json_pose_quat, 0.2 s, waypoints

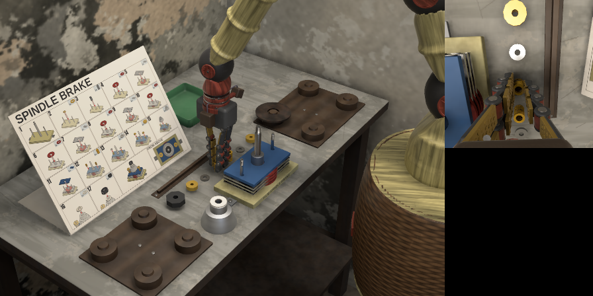R 556 -135 27, 0 0 -100, 91 -41 0, 15. Base. Camera 223 1225 1072, 19 -79 -58, -97 -22 -1
{"arm": {"position": [0.556, -0.135, 0.027], "rotation": [0.000, 0.840, 0.542, 0.002], "gripper": 0.015}, "base": [0.000, 0.000, 0.000]}

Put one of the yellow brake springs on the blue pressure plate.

{"arm": {"position": [0.556, -0.134, 0.038], "gripper": 0.009}}
